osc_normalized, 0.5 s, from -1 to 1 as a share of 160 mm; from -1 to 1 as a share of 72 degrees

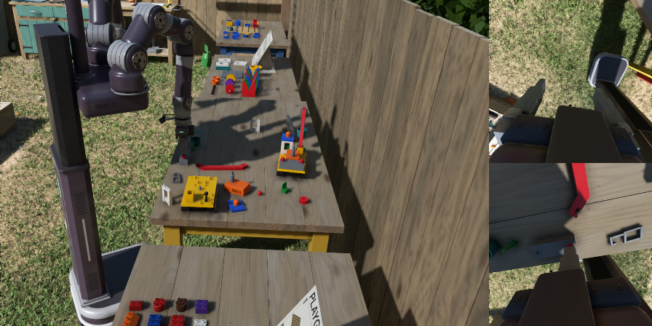R 295 -71 863, 0 0 -100, -51 -86 0, 0. L 209 515 1070, 0 0 -100, 0 -100 0, 94. Base. Camera -317 -1632 1677, 45 77 -46, 87 -49 4

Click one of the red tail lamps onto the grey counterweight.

[0.001, -0.004, 0.016, -0.002, 0.001, 0.000, 0.43, 0.000, 0.000, 0.000, 0.000, 0.000, 0.000, -1.00, 0.000, 0.000, 0.000]
